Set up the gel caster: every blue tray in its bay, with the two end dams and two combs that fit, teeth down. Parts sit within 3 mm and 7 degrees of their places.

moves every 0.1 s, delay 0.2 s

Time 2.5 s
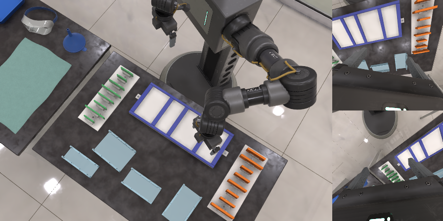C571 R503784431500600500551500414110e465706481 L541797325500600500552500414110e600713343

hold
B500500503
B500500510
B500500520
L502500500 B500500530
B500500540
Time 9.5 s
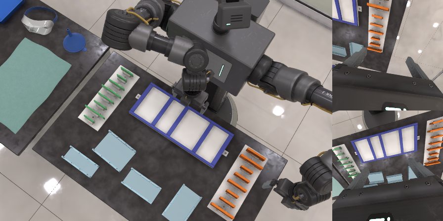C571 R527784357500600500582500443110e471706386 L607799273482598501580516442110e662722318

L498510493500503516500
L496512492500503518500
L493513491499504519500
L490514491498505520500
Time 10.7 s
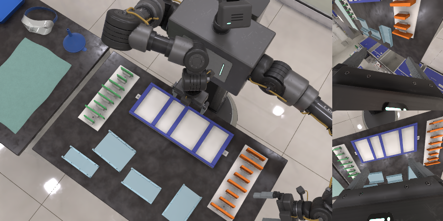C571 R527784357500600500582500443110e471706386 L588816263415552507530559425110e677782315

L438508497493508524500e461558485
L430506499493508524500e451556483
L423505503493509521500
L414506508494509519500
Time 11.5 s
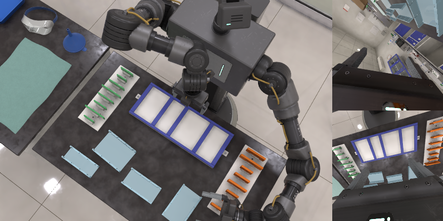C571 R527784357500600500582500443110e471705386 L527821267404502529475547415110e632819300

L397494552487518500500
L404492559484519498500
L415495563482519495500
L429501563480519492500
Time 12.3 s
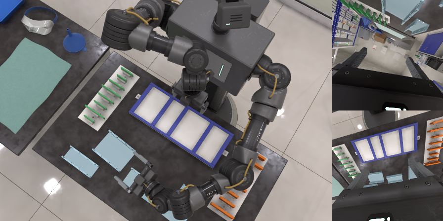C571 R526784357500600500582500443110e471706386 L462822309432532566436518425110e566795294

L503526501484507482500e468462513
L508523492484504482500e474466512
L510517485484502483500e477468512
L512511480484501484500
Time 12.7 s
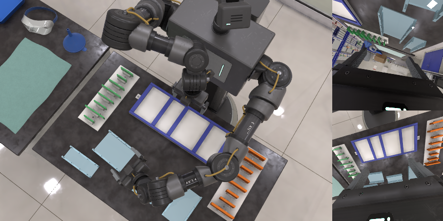C571 R527784357500600500582500443110e471706386 L462832311450561561433518428110e553780298

L512505475484500486500
L512500472484499487500
L512496472485498489500
L511492472486498490500
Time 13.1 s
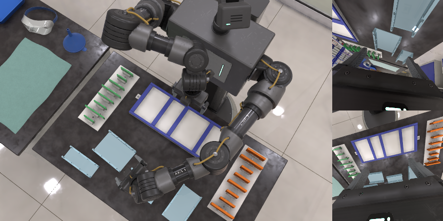C571 R527784357500600500582500443110e471706386 L467835301464581546436515424110e545768304

L511489473487498491500
L509486474487497493500
L508486477489497494500
L507487480490498495500
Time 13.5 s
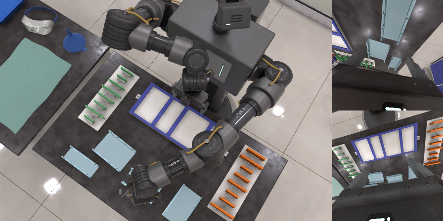C571 R527784357500600500582500443110e471706386 L471831290474592529440508420110e540760309

L505487483492498496500
L504489485493498497500
L503491490495499498500
L503494493496499499500
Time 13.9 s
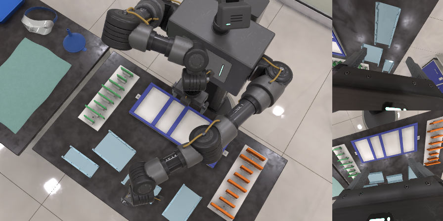C571 R527784357500600500582500443110e471706386 L473826283478596517443502418110e538756312

L502497496498499499500
hold
hold
L499499501
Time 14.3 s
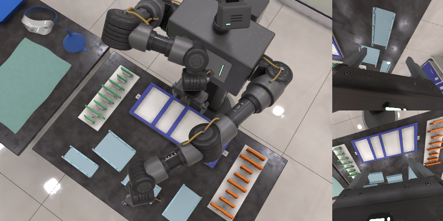C571 R527784357500600500582500443110e471706386 L474824281480597514444500417110e537755313

hold
hold
hold
L500508500500500500460e506500493
L500519500500500500460e509504490
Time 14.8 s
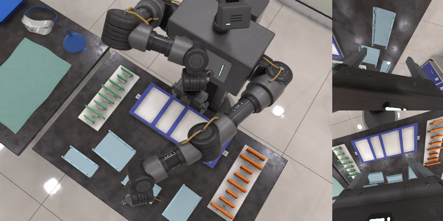C571 R527784357500600500582500443110e471706386 L474824281480597514444500417110e537755313

L501533500500500500460e507516489
L501543500500500500460
L500549500500501500460
L499548499500501501460
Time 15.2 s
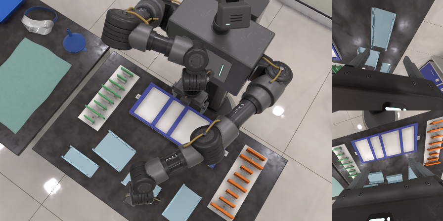C571 R527784357500600500582500443110e471706386 L474833281480597514444500417079e539760309

L500539500500500501473
L500527500
L500514500
hold
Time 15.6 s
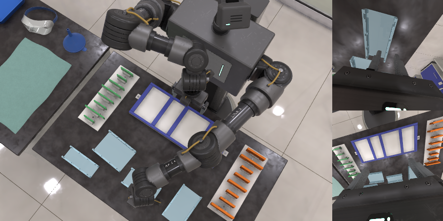C571 R527784357500600500582500443110e471706386 L474851281479597514443500417030e539771309

hold
hold
hold
L500505500
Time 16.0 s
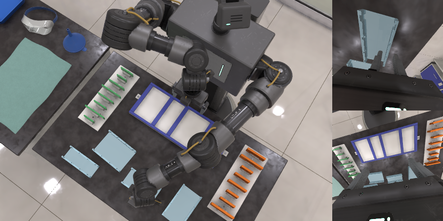C571 R527784357500600500582500443110e471706386 L474853281479597514444500417030e539772309

L500510500
L500513501
L499513500
L499514501
L500513501
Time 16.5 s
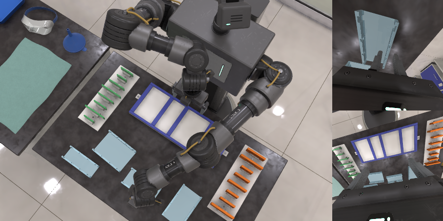C571 R527784357500600500582500443110e471706386 L474857281479597514444500417030e538775310

L500507500
hold
L500500500
L500500500
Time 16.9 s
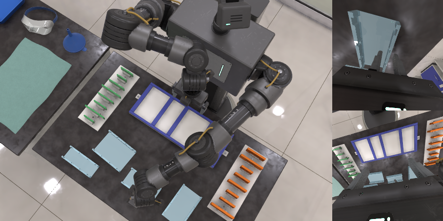C571 R527784357500600500582500443110e471706386 L474861281479597514444500417030e537778312

hold
hold
R500500500500500500460 L500500500500500499470
R500500500500500500460
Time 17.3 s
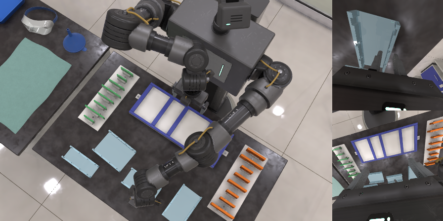C571 R527784357500600500582500443110e471706386 L474861281479597514444500417030e537778312

R500500500500500500460
R500500500500500500460
R501500500500500500460
R500500500500500500460
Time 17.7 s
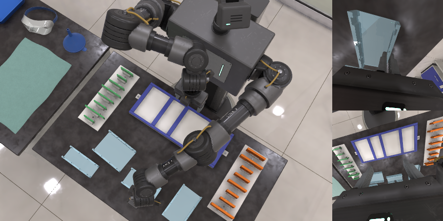C571 R527784357500600500582500443070e471706386 L474861281480597514444500417007e536778313

hold
hold
hold
hold
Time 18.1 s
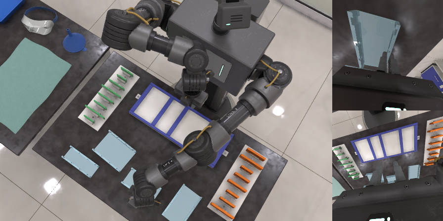C571 R527784357500600500582500443030e471706386 L474861281480597514444500417006e536778313

R497502500500501500500 L500495500
R492505498500504500500e496496505 L500487500
R482510495500507500500e490497506 L501477501
R472515491500511500500e482504504 L503469503500502500500
R464520489500514500500 L509467507500505500500
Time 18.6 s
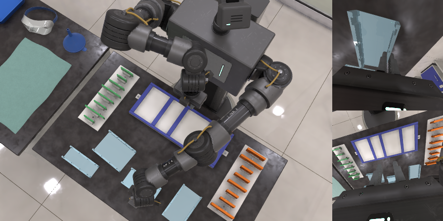C571 R524786356500600500580500441030e469705387 L474858281480597514444500417006e537775311

R459523487500517500500 L516470513501510500500
R457523486500518500500 L524478519502514500500
R456524486500518500500 L531486524502517500500
R458524487500517500500 L534494527502519499500
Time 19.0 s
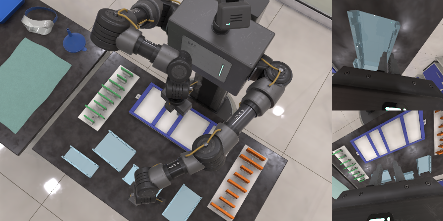C571 R510794351500600500567500426030e458711387 L478846285481597515436500423006e547764302

R458524487500517501500e480510505 L535498528502520499500e531489482
R457524486499517501500e483508506 L535500528502520499500
R456523487499517501500e481512505 L536500528502520499500
R456524487500518500500e479519502 L536500528502520499500
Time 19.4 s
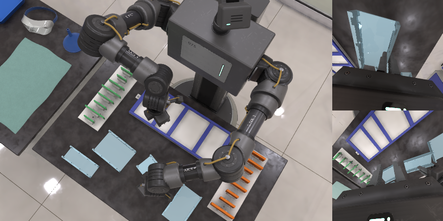C571 R493804346500600501547501412030e449717388 L491843295486597521419501442006e561759294

R457524487500518500500 L535500527502520498500
R456524486499518500500 L535500527502520498500
R457524487499517501500 L535500527502520498500
R456524487500517501500 L536500527502520499500
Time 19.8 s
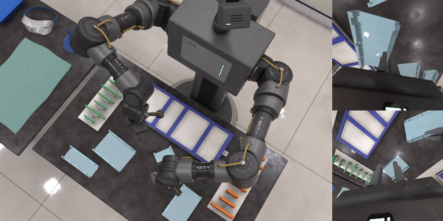C571 R475813340501600501524500403030e441725389 L505843306494597525406503466006e569757290

R457524486500517501500 L536500527501520498500
R457524486500517500500 L536500527501520498500
R457524486500518500500 L536500527501520498500e508493499
R457524486499518500500 L535500527502519498500e509493498
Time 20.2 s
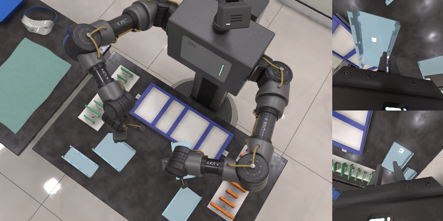C571 R458823334500600501500501400030e435734388 L519843316502596527400504493006e575756288

R457524486499517501500 L536500527501520498500
R458524486499517501500 L536500526501520498500
R458525486500517501500 L536500525501520498500
R457524486500518500500 L535499525501519498500
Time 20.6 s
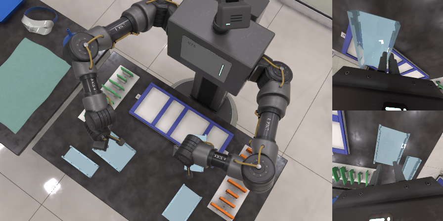C571 R440833329500600500476501403030e433743386 L532843327511596526402506520006e578753287

R457524485500518500500 L534499526501520498500
R461525486499516501500 L531505524501518498500
R467528488499513501500 L527516520500515498500
R476527492499509501500 L519524513500510499500e489517501
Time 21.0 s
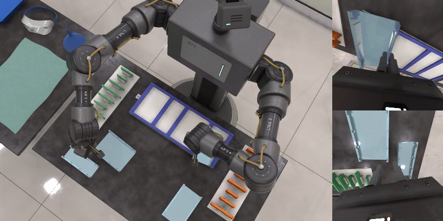C571 R423842323501600501453501412030e435755380 L546843337519596522411507546006e578753288

R488523494499505500500 L510525506500505499500
R497516497 L503518502
hold
hold
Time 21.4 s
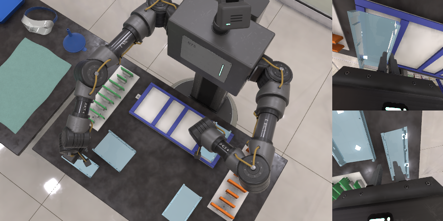C571 R414852321501600500443500418030e438764376 L553852341523595520418508556006e574760288

hold
hold
R500503499 L500503500
R500506499 L500506500
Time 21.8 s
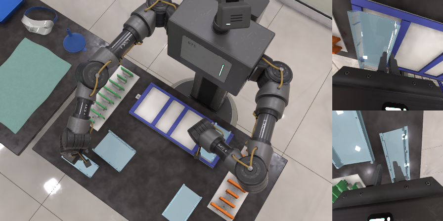C571 R415853321500600500443500418030e438765377 L553853341523595520418509556006e574761288

R500508500 L500506501
R500508500 L499505500
R500508500 L497503500
R500508500 L494501499500500501500
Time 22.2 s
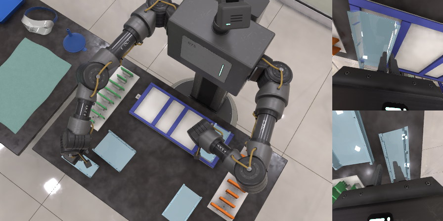C571 R414856320500600500443500418030e439767376 L553855341523595520418508556006e574763288

R500508500 L495500499500500503500
R500508500500500501500 L498501499500500505500
R500508500 L499503499500500507500
R500507499 L500503499501500507500
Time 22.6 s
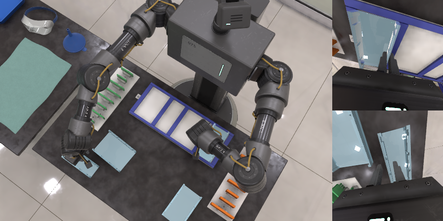C571 R414859320500600500443500418030e439769375 L551856341521596520417507556006e575763287

R500505499 L500504499
L501504500
L501503500
hold
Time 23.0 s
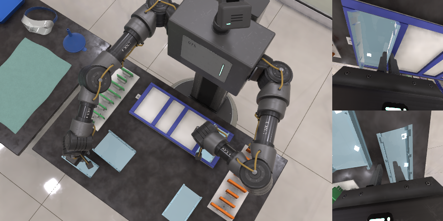C571 R415861320500600500443499418030e440771375 L552857341514597521417500556006e579765286

hold
hold
R500500500500500500470 L500501500500500500514
hold
hold
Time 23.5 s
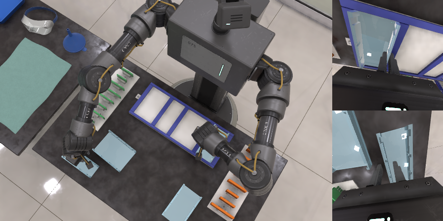C571 R415861320500600500443499418030e440771375 L552858341514597521417500556006e579766286

hold
hold
hold
R500498501 L500499500
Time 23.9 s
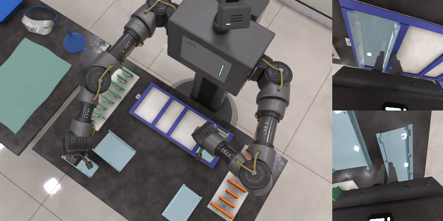C571 R414862320500600500443499418006e440771375 L552858341514597521417500556020e579766286

R500491500 L500495500
R500482500 L500490500
R502472501500501500500 L501484500
R506467503500503500500 L501480500
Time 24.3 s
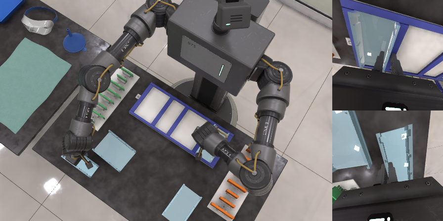C571 R414858320500600500443500418006e439768376 L552856341514597521417500556020e579764286

R516468507500507500500 L499479495
R527474512500512500500 L497480488499500500500
R536483516500515501500 L495486478498500501500
R541491517500517501500 L493493470498501502500e515487499
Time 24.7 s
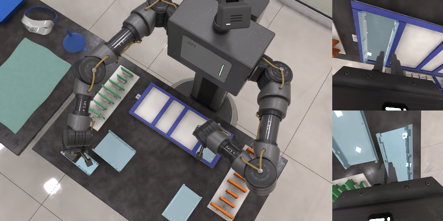C571 R420847323499600500436499423006e434758381 L551848339514597520417500556020e582757286

R544497518500519501500 L492498464498501502500
R545499519500520501500e492495510 L491500462497501502500
R545499519500520501500e496493506 L491500462497500502500
R545499520500520501500e502488501 L491500463497500502500
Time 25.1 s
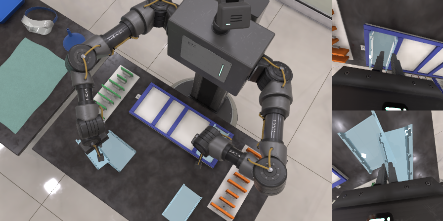C571 R437845330497600500419497442006e429755387 L548847326512598517418500557020e588754285

R545499520500520501500e505491497 L491500462497500502500
R545500520500519501500e508491494 L492501462496501502500
R545499519500519501500e511492491 L491500462496501502500
R545499519501520501500e514493488 L490500463497501502500
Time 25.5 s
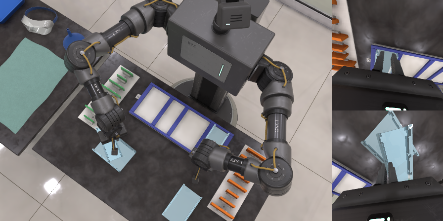C571 R455844338495600500406495466006e430751386 L545847310509599513418500557020e591753285

R545499520501520501500e516496486 L491500463497500502500
R545500520501520501500e521491484 L491500463497501502500
R545500519501520501500e523490483 L491500462496501503500
R545499520501520501500 L491500462496501503500
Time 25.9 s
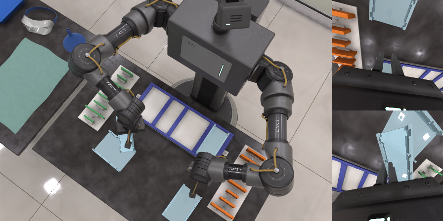C571 R473844346494600502400494492006e437748381 L541847295507599510419500558020e592752285

R545499520501520501500 L491500462496500502500
R544499520501520501500e527501481 L491500463497500502500
R544499520501520501500e533491481 L490500463497501502500
R545499519501519501500e535489482 L491500464497501502500
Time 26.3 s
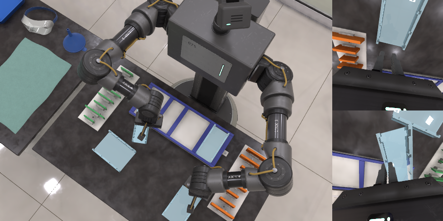C571 R491844354493600505402492520006e447747373 L537847280504600505419500559020e590753285

R545499520501519501500e537497482 L492501464497501502500
R544501519501519501500e533504483 L492503465497500502500
R537510517501517501500e529514483 L493508472497500502500
R529520513501513500500e525521485 L495514482
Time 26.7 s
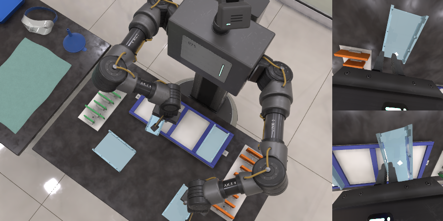C571 R509844361493599507411490545006e461745366 L534847266501600502420500560020e585754286

R517524508501508500500e516522489 L497516491
R507522503 L499513497
R501513501 L500507500499500500500
R500505501
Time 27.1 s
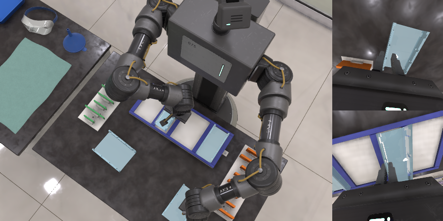C571 R517853365494599510418489556006e468753362 L533853260500600501420500560020e583758286

hold
hold
hold
R500502500 L500502500500500500510
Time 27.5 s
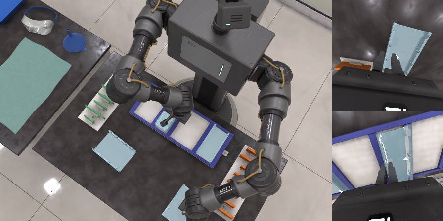C571 R517854365494599509418490556006e468755361 L533853261500600500420500560020e583758285

R499505500 L500505500
R500507500 L500508500
R500506500 L500508500
R501503497 L500508500
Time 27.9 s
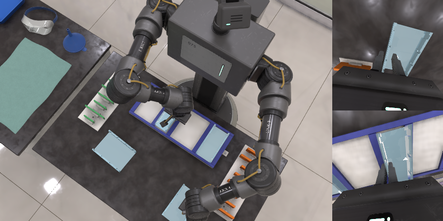C571 R517856365494599509418490556006e469756361 L533855260500600500420500560030e583759285

R501501494499500500500 L500508501
R500501495497500498500 L500509501
R500502499495500496500 L500508500
R500503499493500495500 L500508500
